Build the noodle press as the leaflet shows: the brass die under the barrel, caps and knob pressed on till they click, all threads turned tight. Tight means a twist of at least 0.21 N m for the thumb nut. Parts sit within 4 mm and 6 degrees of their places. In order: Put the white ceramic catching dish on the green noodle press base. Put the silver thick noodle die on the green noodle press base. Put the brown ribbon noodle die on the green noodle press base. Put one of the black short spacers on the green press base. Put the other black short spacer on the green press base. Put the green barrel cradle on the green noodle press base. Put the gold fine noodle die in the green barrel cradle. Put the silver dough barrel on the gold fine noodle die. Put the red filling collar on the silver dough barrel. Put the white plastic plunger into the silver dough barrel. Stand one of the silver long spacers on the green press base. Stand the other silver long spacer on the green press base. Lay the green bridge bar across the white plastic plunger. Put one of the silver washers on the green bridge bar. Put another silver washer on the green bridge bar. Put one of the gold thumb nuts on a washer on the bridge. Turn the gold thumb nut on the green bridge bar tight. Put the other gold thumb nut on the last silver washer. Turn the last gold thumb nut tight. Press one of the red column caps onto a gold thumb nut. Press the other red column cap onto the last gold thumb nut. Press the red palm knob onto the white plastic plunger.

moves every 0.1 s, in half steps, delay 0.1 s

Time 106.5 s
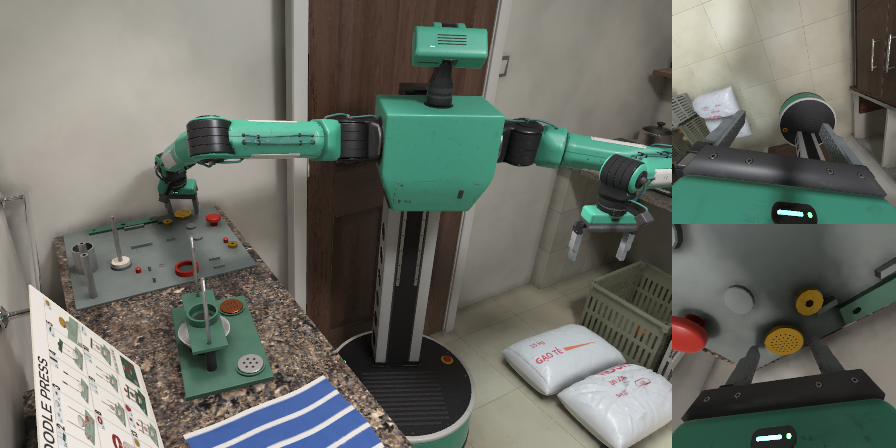C528 R380694629499594534400500496075e428600543 L659656512501600500400501494110e729619569

hold
R501500502500500500460
R499500503500500500460
R499498503500500500460
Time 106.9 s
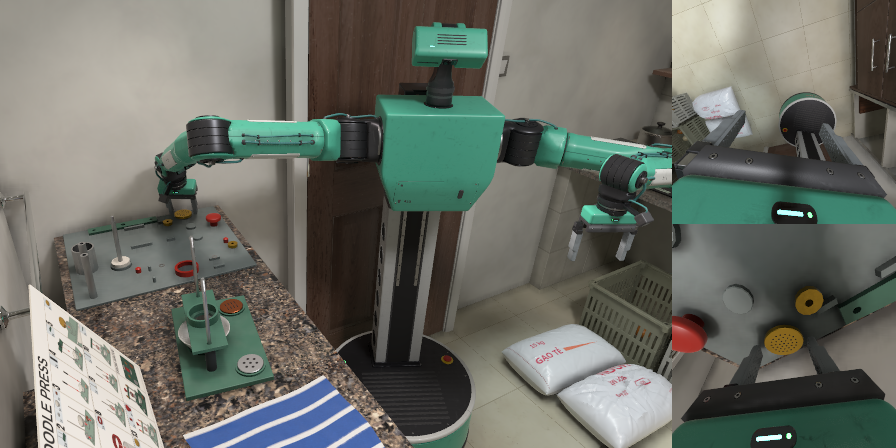C528 R380694629499594534400501496055e428600544 L659656512501600500400501494110e729619569

R501498502500500500490
R501498502500500500490
R501498502500500500490
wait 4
R503478501
R503456501
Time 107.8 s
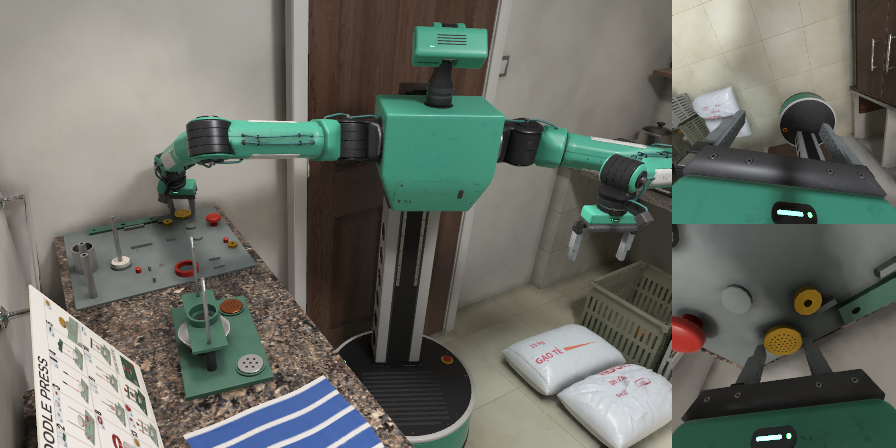C528 R380694629499594534400501496055e427600544 L659656512501600500400501494110e729619569

R502434499
R503420497500502500500e519488475
R508408485500504500500
R512402471500506500500
